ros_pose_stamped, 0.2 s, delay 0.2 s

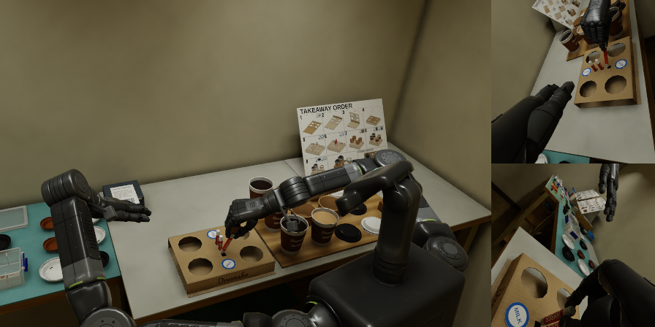R 475 86 128, 31 22 -93, 32 90 31, 1, tips 16 34 124, 17 55 125, 7 45 63, -10 43 56, -22 42 51. L 501 399 220, 0 0 -100, -43 90 0, 30, tips 56 -104 75, 26 -143 96, 4 -153 102, -18 -145 97, -40 -123 85. Base. Camera -311 611 933, 70 -49 -51, -54 -84 7
right_pose: {position: {x: 0.4751, y: 0.0861, z: 0.1275}, orientation: {x: 0.183, y: 0.964, z: 0.137, w: 0.132}}
right_gripper: {position: 0.0010}
right_thumb: {thumb_x: 0.0159, thumb_y: 0.0342, thumb_z: 0.1240}
right_index: {index_x: 0.0167, index_y: 0.0553, index_z: 0.1253}
right_middle: {middle_x: 0.0066, middle_y: 0.0451, middle_z: 0.0629}
right_ring: {ring_x: -0.0103, ring_y: 0.0431, ring_z: 0.0558}
right_little: {little_x: -0.0222, little_y: 0.0424, little_z: 0.0507}
left_pose: {position: {x: 0.5013, y: 0.3988, z: 0.2198}, orientation: {x: 0.221, y: -0.975, z: 0.001, w: 0.001}}
left_gripper: {position: 0.0296}
left_thumb: {thumb_x: 0.0557, thumb_y: -0.1037, thumb_z: 0.0749}
left_index: {index_x: 0.0262, index_y: -0.1432, index_z: 0.0964}
left_middle: {middle_x: 0.0042, middle_y: -0.1535, middle_z: 0.1022}
left_ring: {ring_x: -0.0177, ring_y: -0.1446, ring_z: 0.0975}
left_little: {little_x: -0.0404, little_y: -0.1226, little_z: 0.0849}
base: {forward: 0.0000, left: 0.0000, turn_left: 0.000}

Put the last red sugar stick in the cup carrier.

right_pose: {position: {x: 0.4733, y: 0.0824, z: 0.1203}, orientation: {x: 0.182, y: 0.962, z: 0.146, w: 0.141}}
right_gripper: {position: 0.0000}
right_thumb: {thumb_x: 0.0181, thumb_y: 0.0502, thumb_z: 0.1189}
right_index: {index_x: 0.0187, index_y: 0.0393, index_z: 0.1193}
right_middle: {middle_x: 0.0066, middle_y: 0.0450, middle_z: 0.0628}
right_ring: {ring_x: -0.0106, ring_y: 0.0425, ring_z: 0.0557}
right_little: {little_x: -0.0218, little_y: 0.0424, little_z: 0.0506}
left_pose: {position: {x: 0.5014, y: 0.3986, z: 0.2198}, orientation: {x: 0.221, y: -0.975, z: 0.001, w: 0.000}}
left_gripper: {position: 0.0292}
left_thumb: {thumb_x: 0.0553, thumb_y: -0.1040, thumb_z: 0.0746}
left_index: {index_x: 0.0260, index_y: -0.1434, index_z: 0.0962}
left_middle: {middle_x: 0.0040, middle_y: -0.1531, middle_z: 0.1024}
left_little: {little_x: -0.0405, little_y: -0.1226, little_z: 0.0848}
base: {forward: 0.0000, left: 0.0001, turn_left: 0.000}
